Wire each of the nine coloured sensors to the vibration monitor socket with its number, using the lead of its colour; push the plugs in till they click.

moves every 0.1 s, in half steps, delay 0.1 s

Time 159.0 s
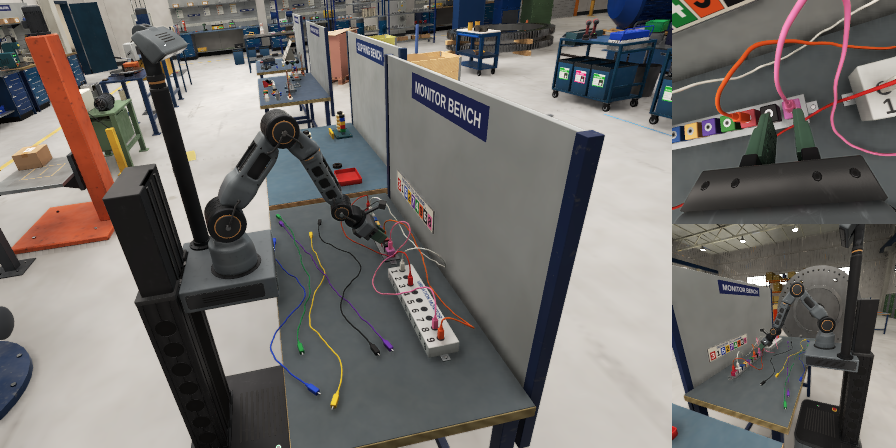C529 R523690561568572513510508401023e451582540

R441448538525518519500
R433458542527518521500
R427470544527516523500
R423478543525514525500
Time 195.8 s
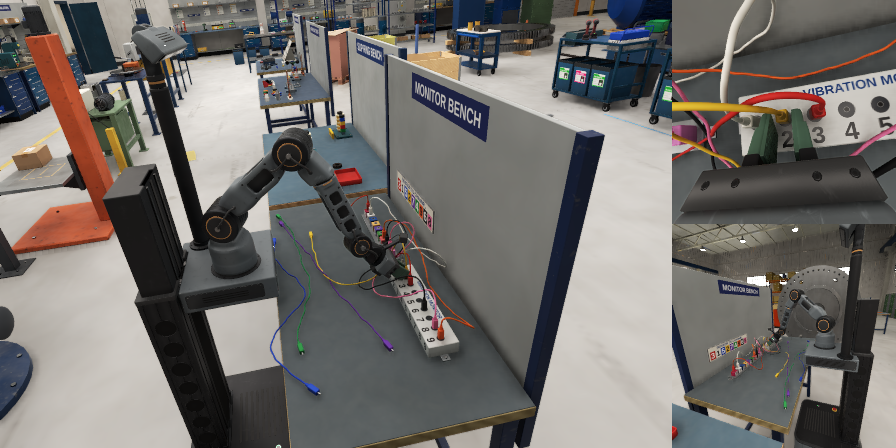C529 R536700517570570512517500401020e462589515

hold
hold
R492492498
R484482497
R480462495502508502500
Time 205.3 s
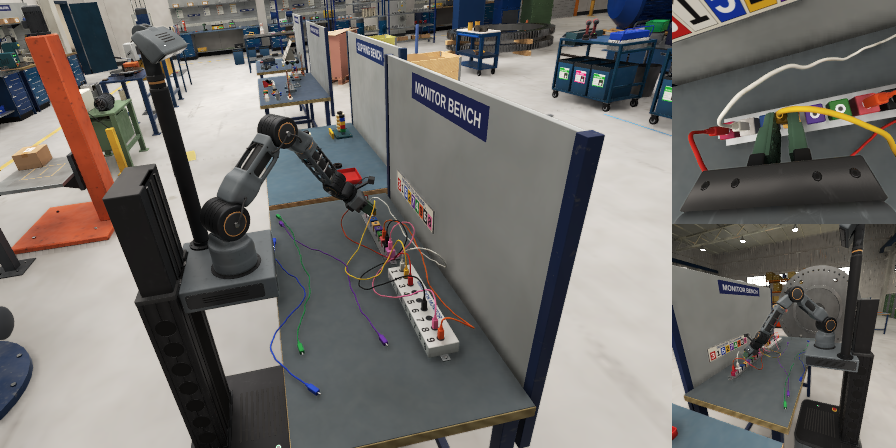C529 R519691609569571512513504401013e446591564

hold
hold
hold
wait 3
R498512500
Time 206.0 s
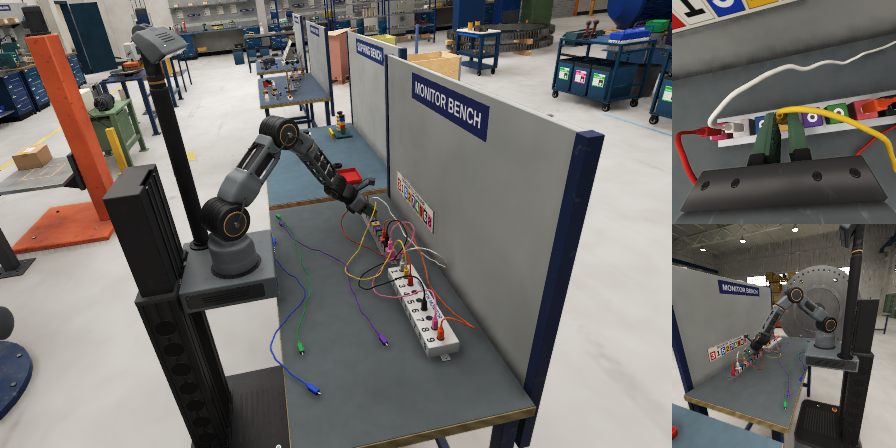C529 R520693608570571512517500401013e446592565

R498526500500500502500
R500526500
R500518500
R498516500
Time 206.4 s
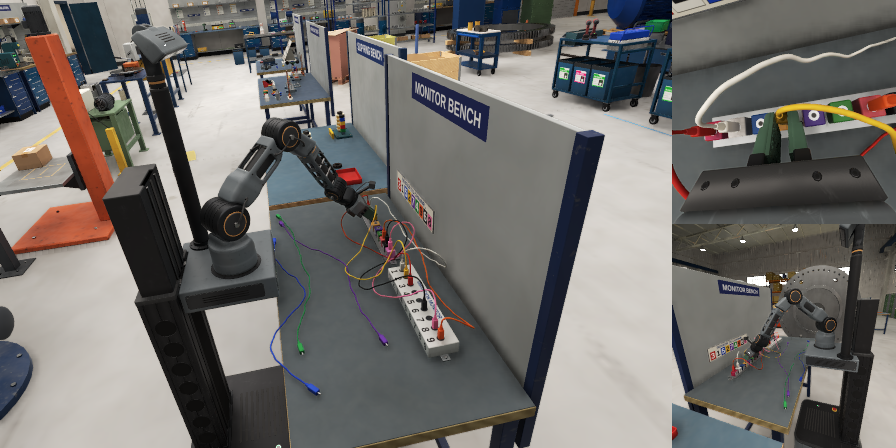C529 R520697608569571512517500401013e448594566

R498518500500500502500
R498526500
R498534498498498506500
R498540500498498508500
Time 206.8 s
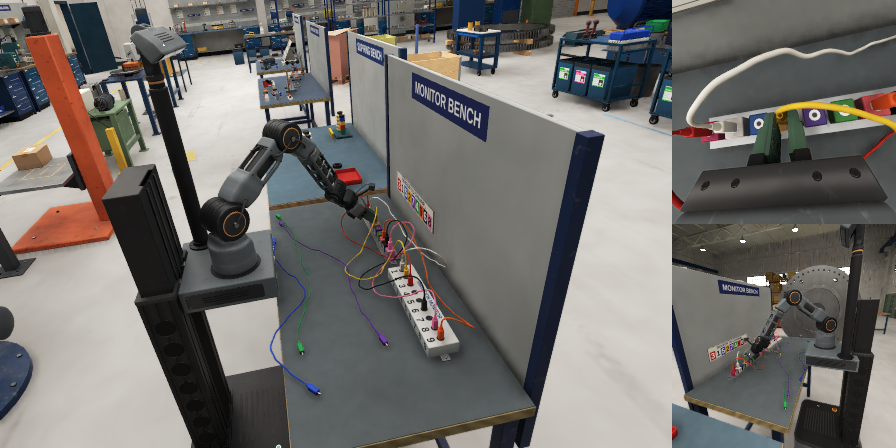C529 R520698608570570512516500401013e448596567

R498546500
R498544500498500510500
hold
hold
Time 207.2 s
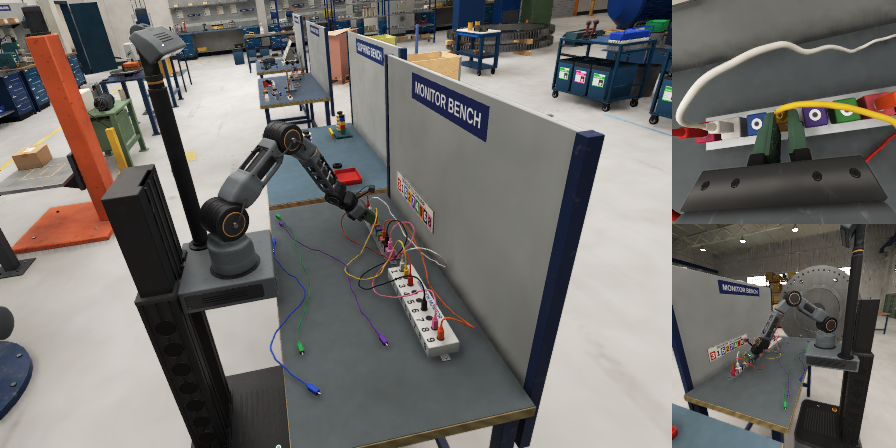C529 R520700608571570512516500401013e449597568

R500518500498498508500
R502500500500498504500
R502496500
hold
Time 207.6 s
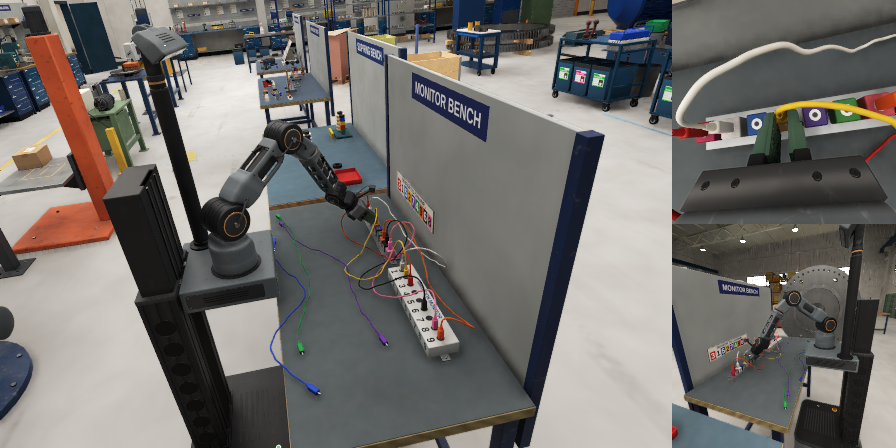C529 R520700608570570512517500401013e449596567

hold
R502500502500500500511
R500502502
hold
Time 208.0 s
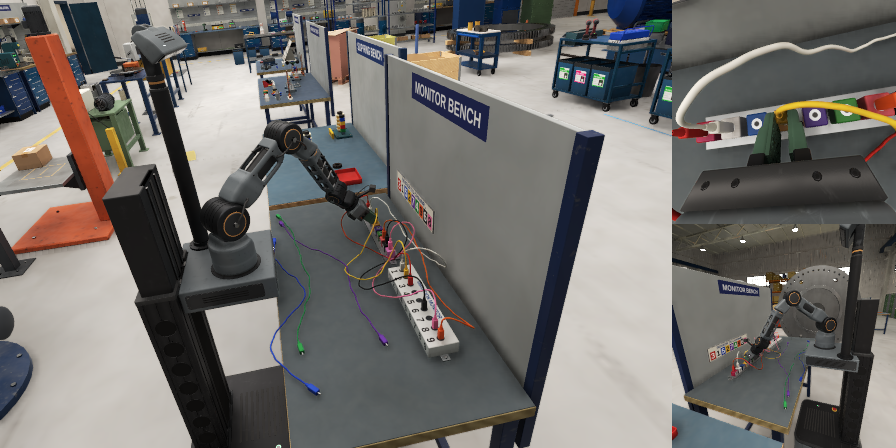C529 R520700608569571512517500401013e449596567

hold
hold
hold
hold
hold
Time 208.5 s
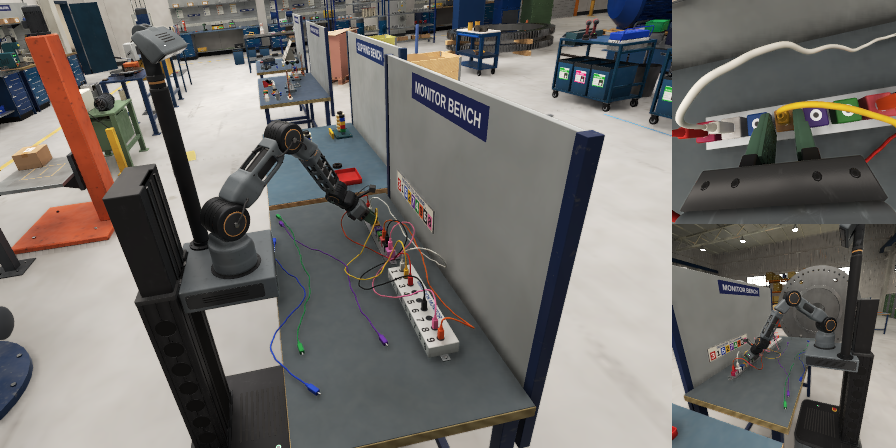C529 R520700609569571512517500401024e449596567

R492492498
R484482497502500500500
R482464507514504504500
R481450517526510509500
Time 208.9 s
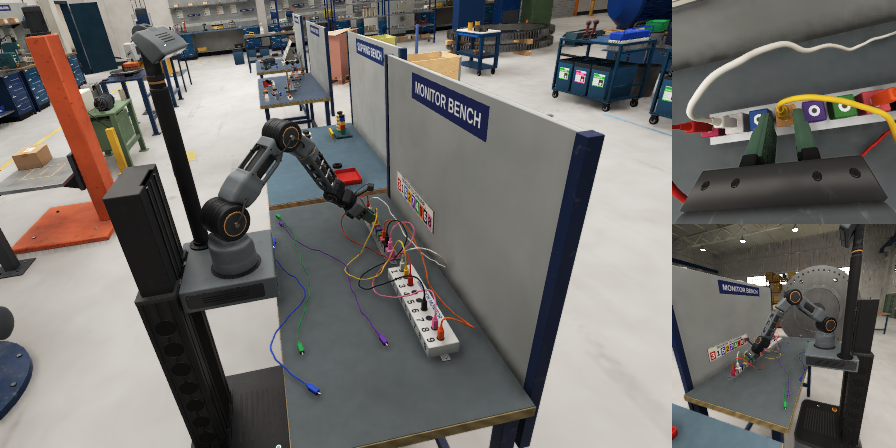C529 R518697608569571513517502401024e448594566

R475448521530512513500
R465452521531510517500
R455458523531510519500
R447464520529510521500
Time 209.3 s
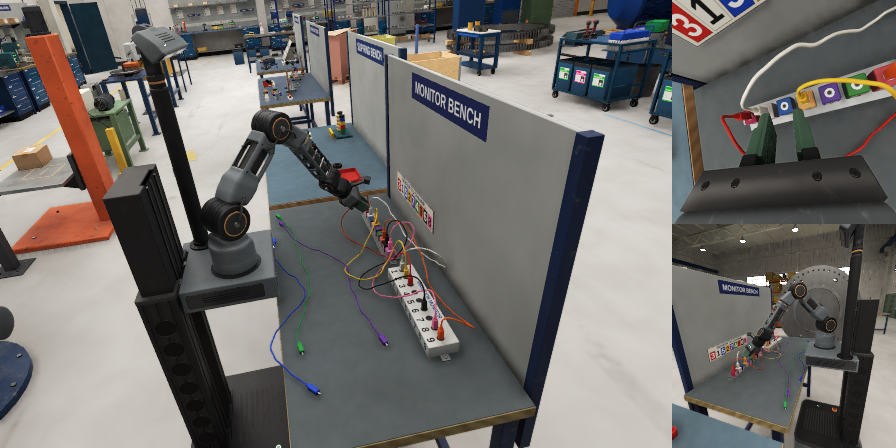C529 R511686613563574525507526404024e442586562

R439472522527508525500
R431478522527508527500
R425486522525508527500
R421494519523508529500
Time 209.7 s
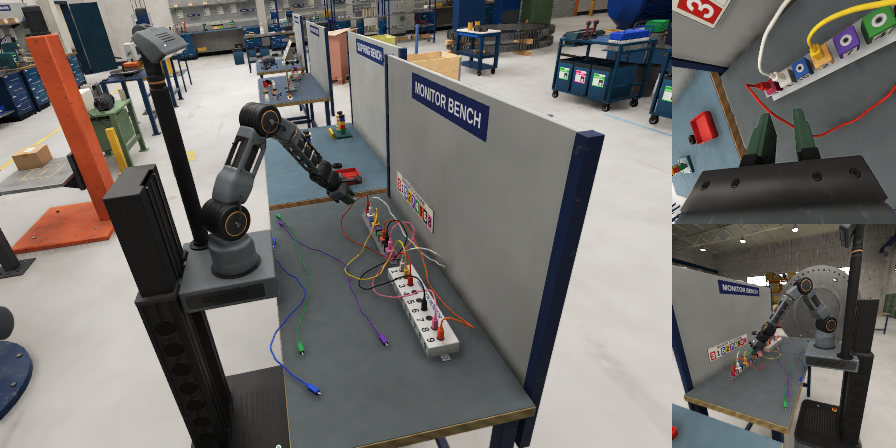C529 R497680618551578537493546411024e435579557

R419500519521506533500
R415504519519506535500
R415508519515506535500
R413512521513506534500
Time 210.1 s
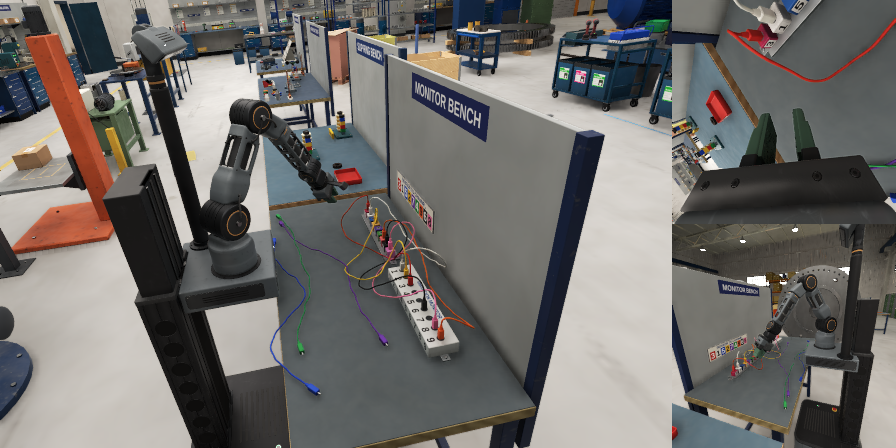C529 R479680622533582546476555420024e429575555

R413516521511506534500
R415518519511506536500
R417522519509506538500
R419524521507506538500
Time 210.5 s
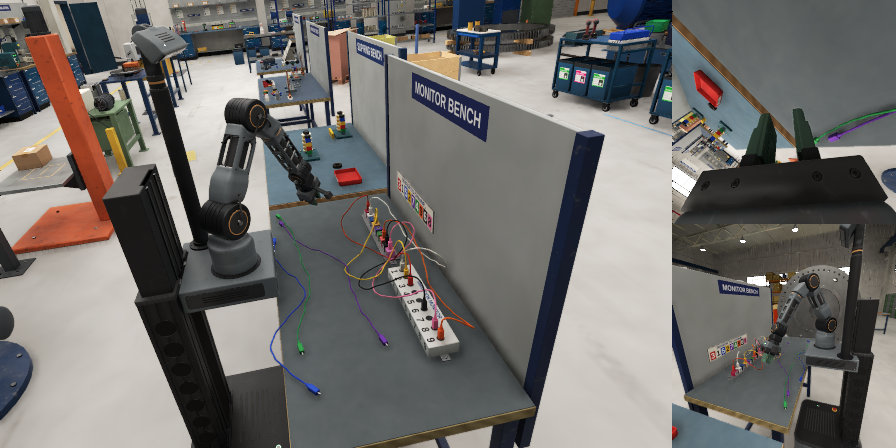C529 R460683627513584552457552426024e425574556

R421526523505508536500
R425526524503508536500
R429526524503508538500
R433528524501510538500
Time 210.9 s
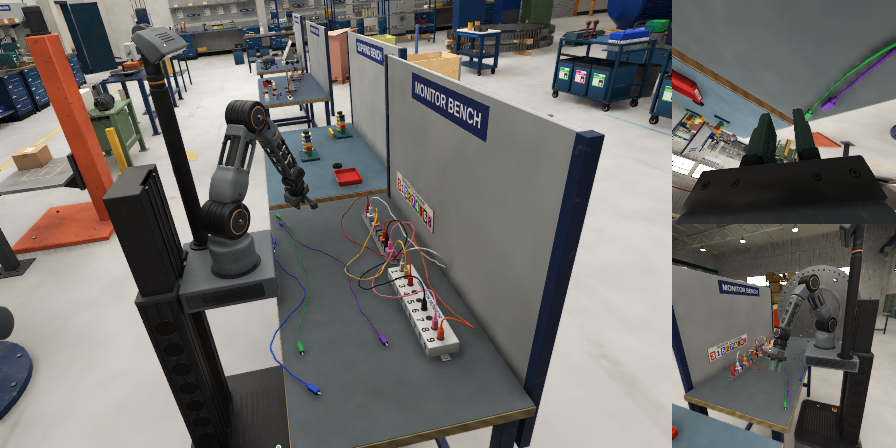C529 R443689632493583555439540431024e424577561

R439528526501510536500
R445528528501512536500
R451528530499514536500
R457526531499514534500
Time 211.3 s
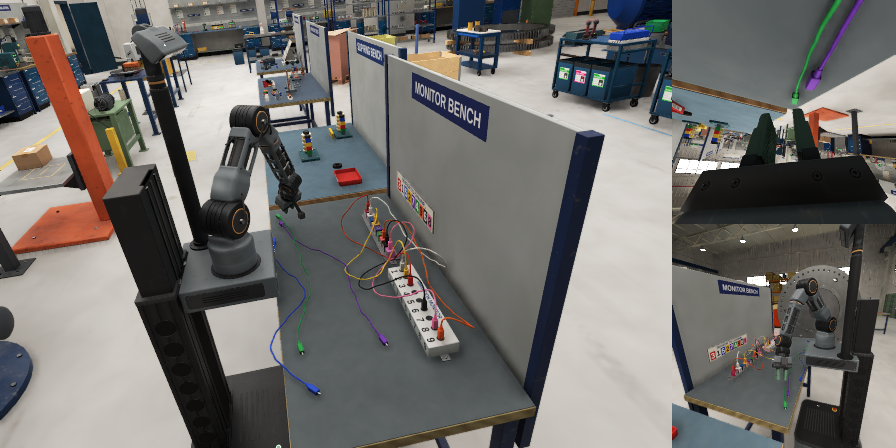C529 R429695638475579556425521438024e424582569

R465524533499514534500
R473522531501514532500
R485514520501510520500
hold
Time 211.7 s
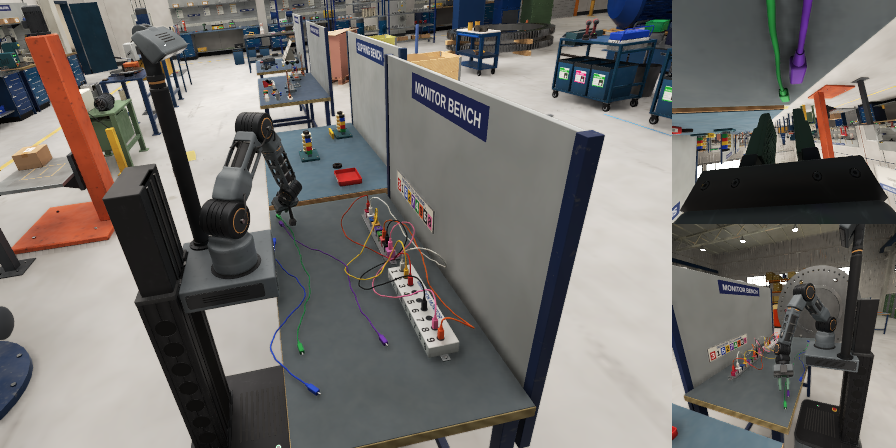C529 R423700644463572559417503445024e425590577

R500498500
hold
hold
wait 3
R487518518500498500500
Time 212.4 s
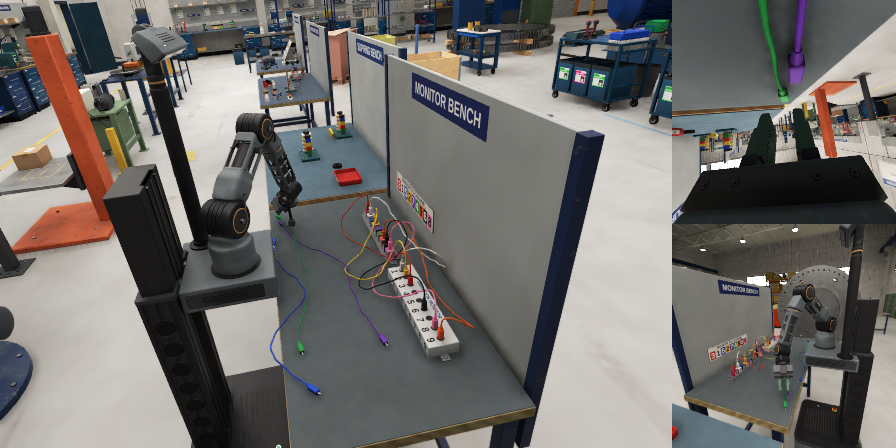C529 R422700645462571560416500446024e425591578

R477534535
R479538533
R487532520
R496522508
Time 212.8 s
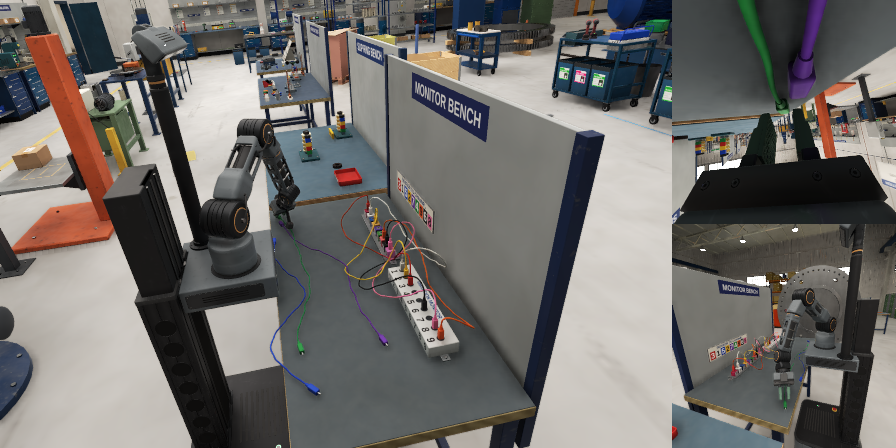C529 R418707651462571559416500446024e424596583

R498516502
hold
R500502500
hold
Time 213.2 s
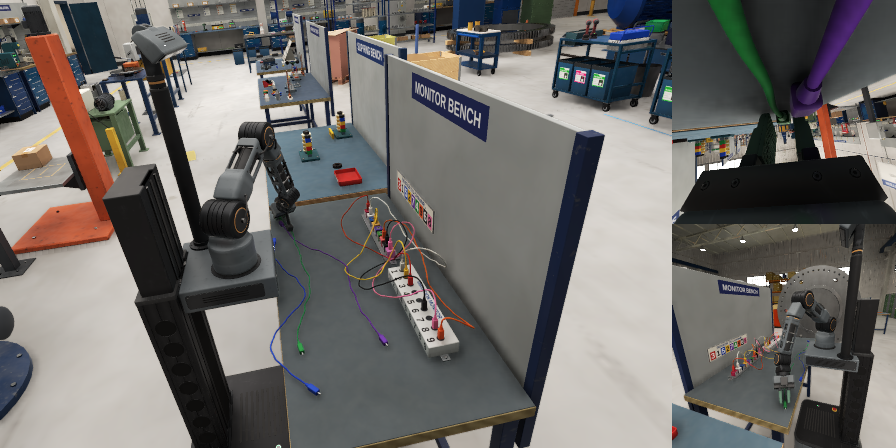C529 R418710652462571559416500446024e424599585

R500500500500500500476
hold
hold
hold
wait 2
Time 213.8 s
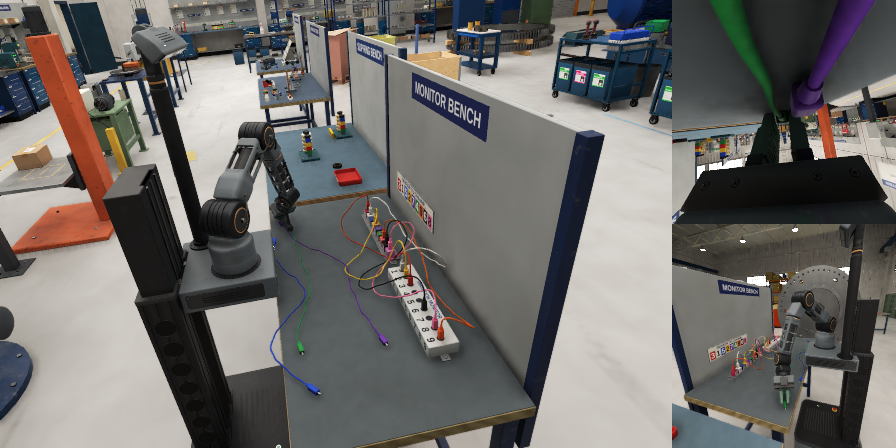C529 R418710652462571559416500446014e424600585

hold
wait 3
R510480490500492488500
R521458479503486474500
R531446473505484468500
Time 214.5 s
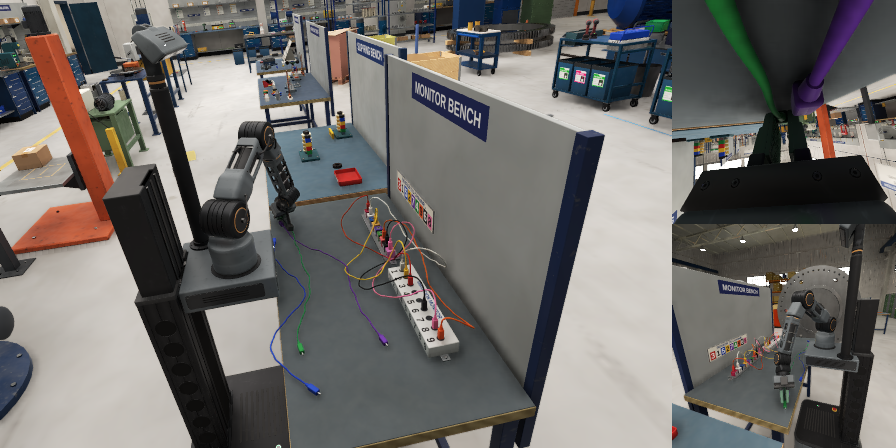C529 R419709651463572559417503444013e424598584

R539448471505484468500
R547452470503486468500
R553452466503486466500
R561454464501488464500
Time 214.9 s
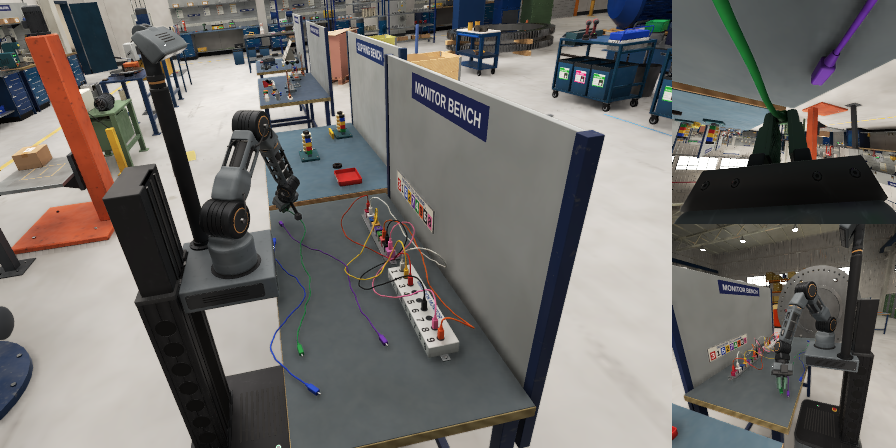C529 R427697645474578558428524435013e423587574

R567456462499492464500
R573458458499492464500
R575462457499492466500
R583464457497496464500
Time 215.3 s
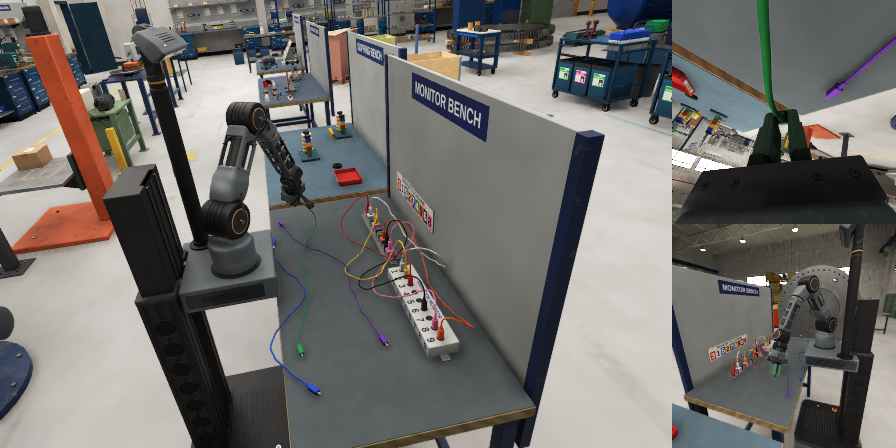C529 R441687637492582557442543430013e423578563

R588468455495498464500
R590470453493498464500
R592474451491498466500
R594478451489498466500
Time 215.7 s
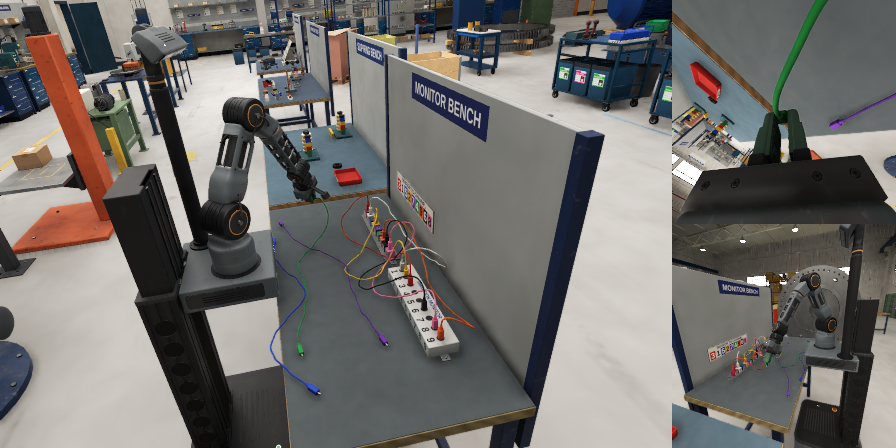C529 R460680626513583554458554427013e424573554

R596482451487500466500
R596484451485500465500
R596488449483500467500
R594494451481498469500
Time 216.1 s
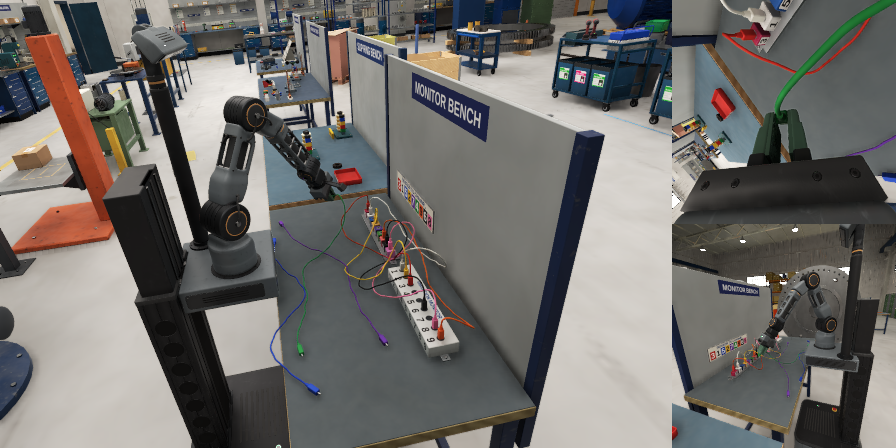C529 R481676615533582547474556421013e427572549

R592500451479498469500
R588504453477498471500
R584510453475496473500
R577514457473494475500
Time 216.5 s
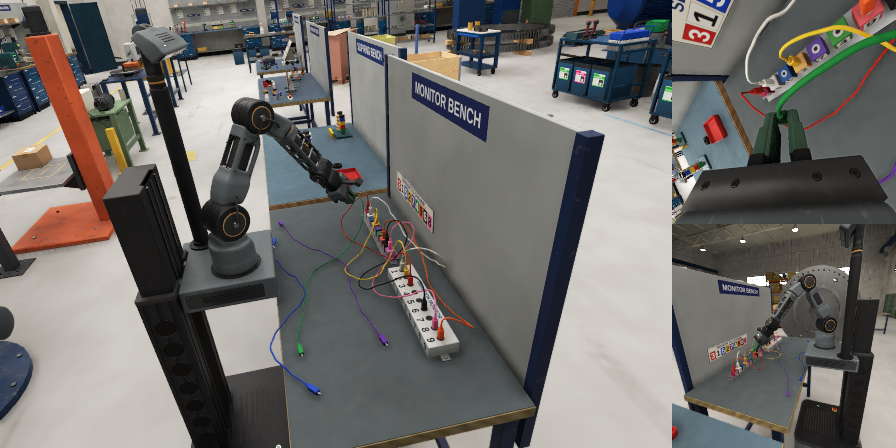C529 R501675604551578535487547413013e433574548

R569520458473492475500
R559528464473492479500
R551534468471490481500
R539540473471488483500
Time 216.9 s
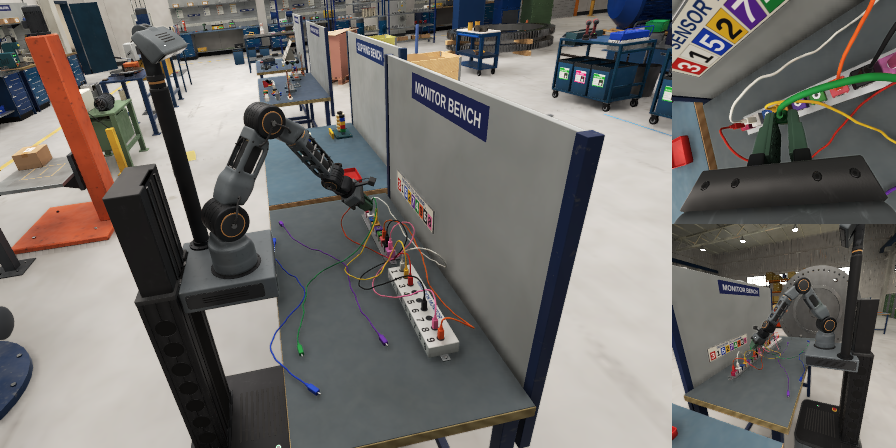C529 R517679595563574523500530405013e440578550

R527544477470486485500
R517548481470484489500
R506546488474484491500
R500528494484490495500
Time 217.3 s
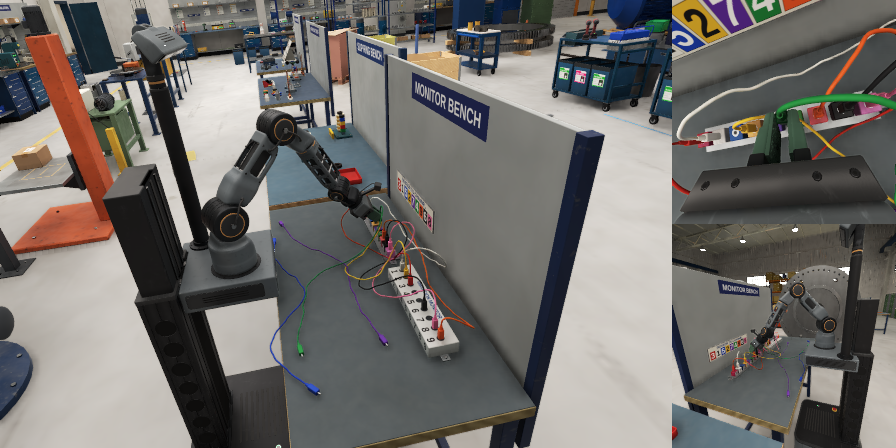C529 R523689590569571514513507401013e448585554

hold
hold
R500500500
hold
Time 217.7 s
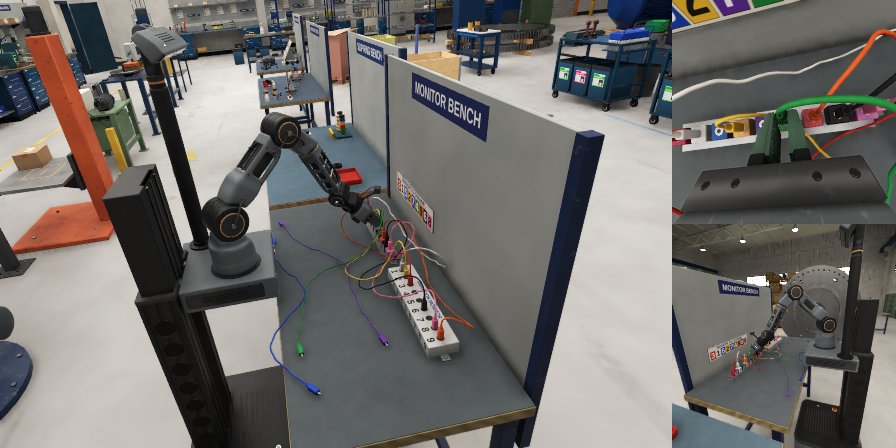C529 R523692589570570512517500401013e449587555

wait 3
R504470500
R506440500498500498500
R510432500
R514446502
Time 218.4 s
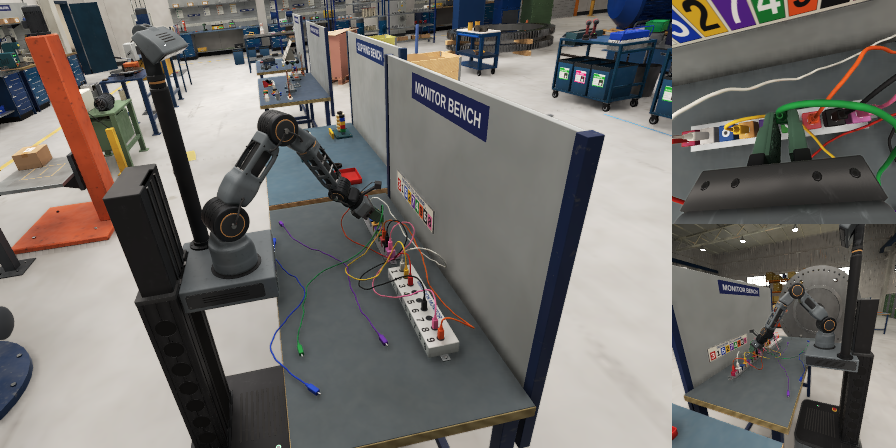C529 R524686589570570512517499401013e447584553

R516490503
R512538502
R500564500
R488564498
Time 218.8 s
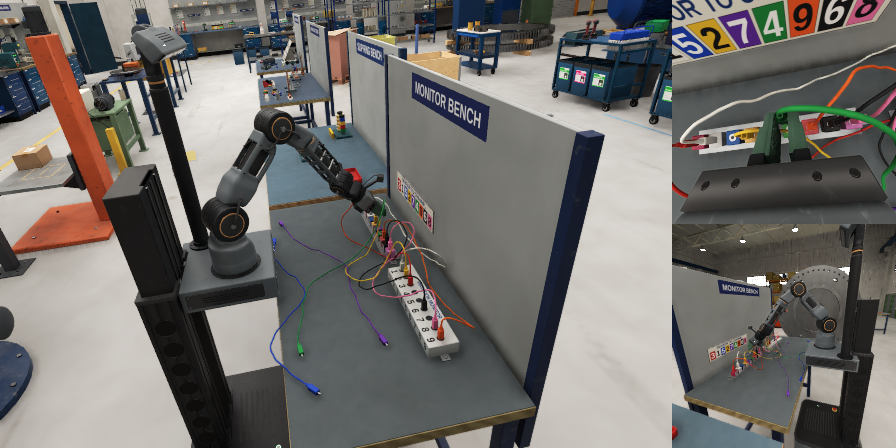C529 R527682589570570511517499401013e447584553

R488540498
hold
hold
hold
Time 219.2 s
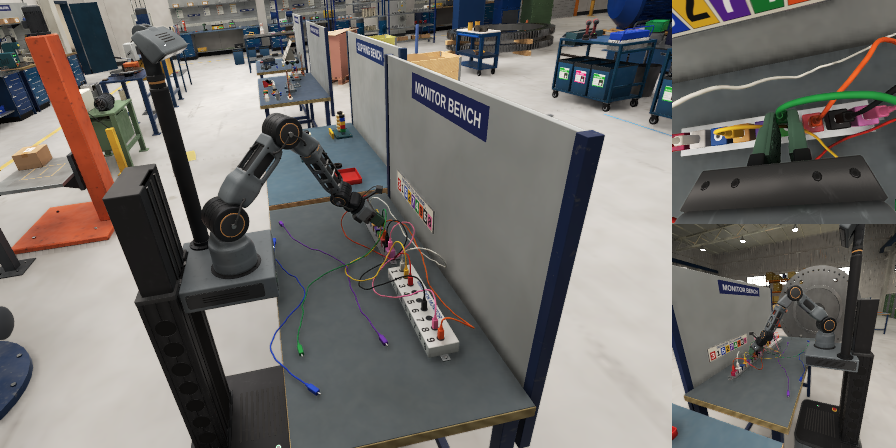C529 R525693589571570511517499401013e450588555

hold
hold
hold
hold
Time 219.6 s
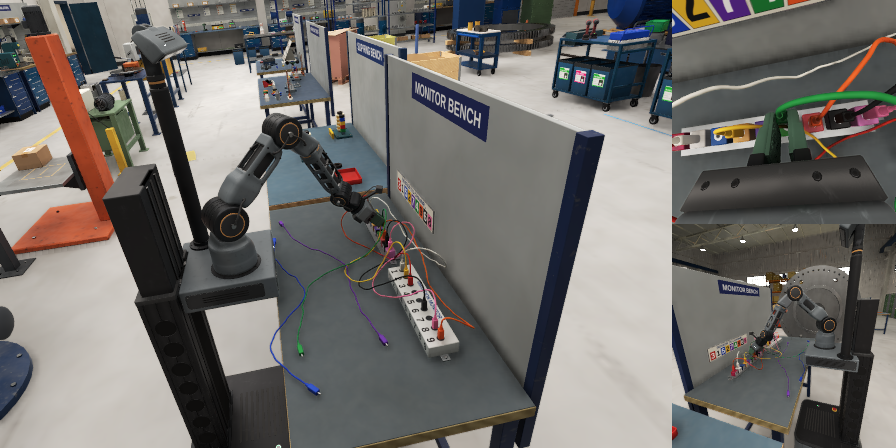C529 R525692589570570511517499401013e450588555

hold
hold
hold
R490514498
R484528497500500498500
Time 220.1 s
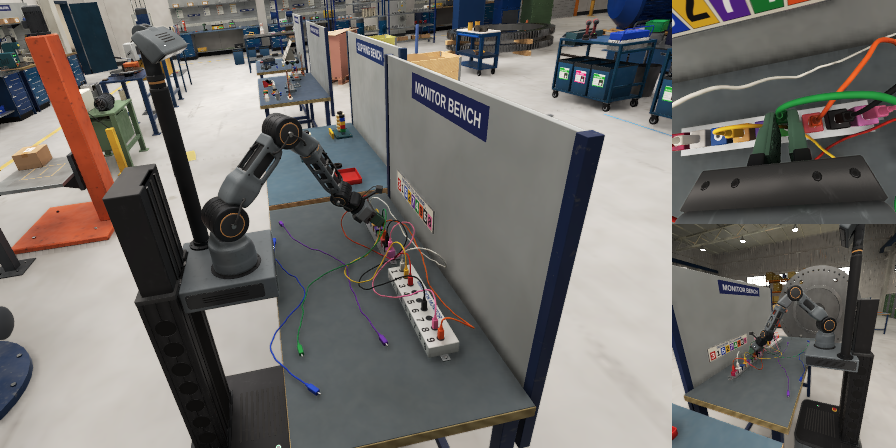C529 R525692589570570511517499401013e450588555

R488526500
R496518500
R498518498
R500518498500500502500
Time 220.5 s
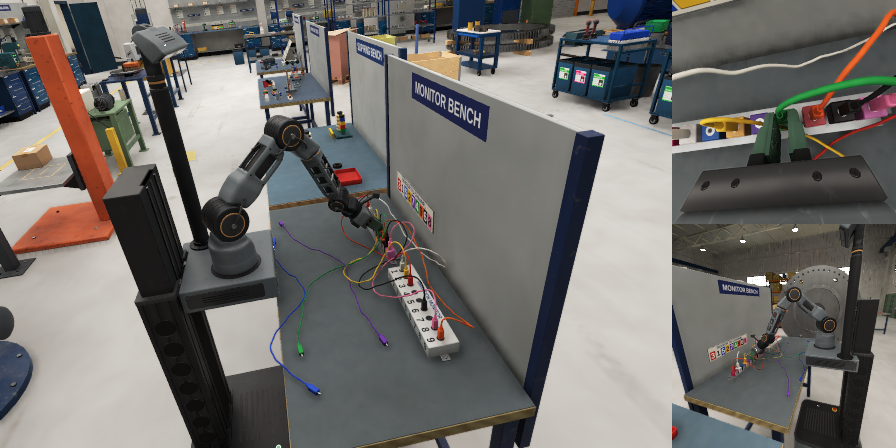C529 R523698589571569511517499401013e451590557

R500526498
R500534498498500508500
R498538500
R498546500498500510500
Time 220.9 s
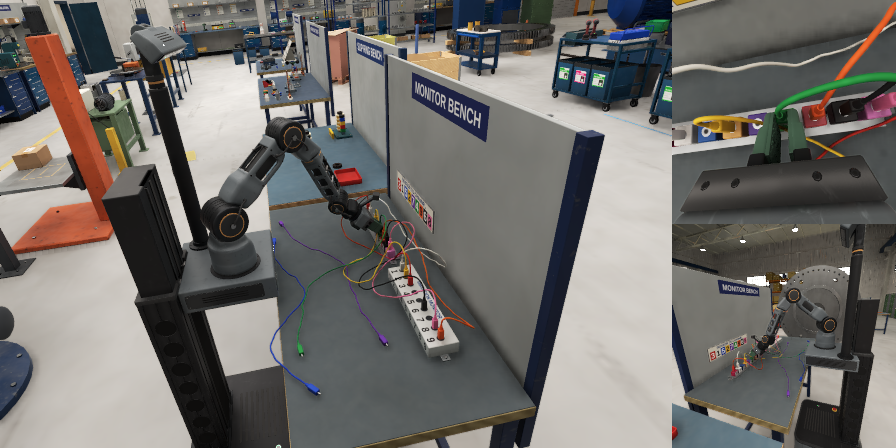C529 R523699589572568511517499401013e452592558

R500544500
hold
R498540498498498512500
hold
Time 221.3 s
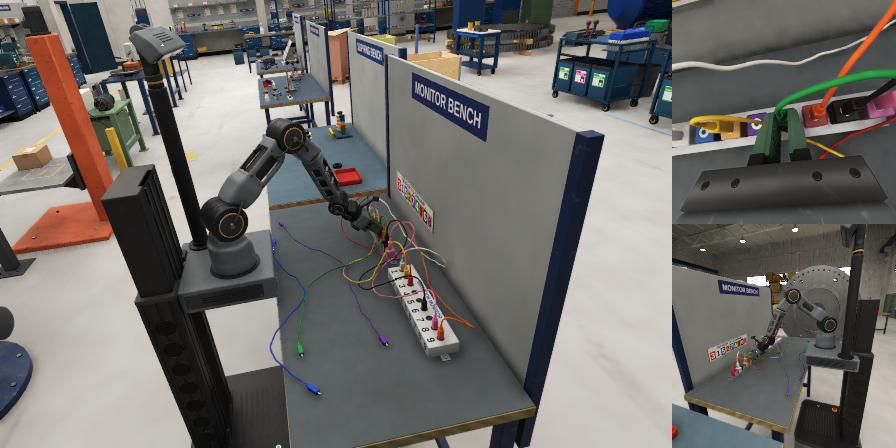C529 R523700589572568511516499401013e453593559

hold
R500518500498500508500
R502500500498500504500
R502496500
